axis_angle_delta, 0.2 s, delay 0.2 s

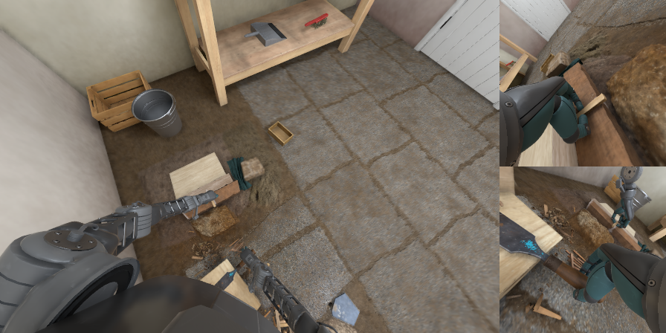R 79 -23 70, -3 -6 -100, 33 94 -7, 26, tips 15 22 125, 21 63 126, 4 63 126, -13 64 122. L 286 333 63, 10 13 -99, -81 58 -1, 3, tips 17 -32 107, 18 -57 108, 6 -43 74, -10 -40 66. Base. Camera 211 24 1155, 33 15 -93, 42 -91 0

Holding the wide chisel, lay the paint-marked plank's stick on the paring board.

right position: 0.0 0.0 0.0; gripper: 1.0; thumb: 0.1 1.5 -0.3; index: 0.0 -0.7 -0.2; middle: 0.0 -0.3 -0.1; ring: 0.0 -0.2 0.0
left position: -0.1 0.0 0.3; gripper: 0.0; thumb: 0.1 -0.6 -0.3; index: 0.1 0.7 -0.3; middle: 0.0 0.0 -0.5; ring: 0.0 0.0 -0.5
base: 0.0 0.0 0.0
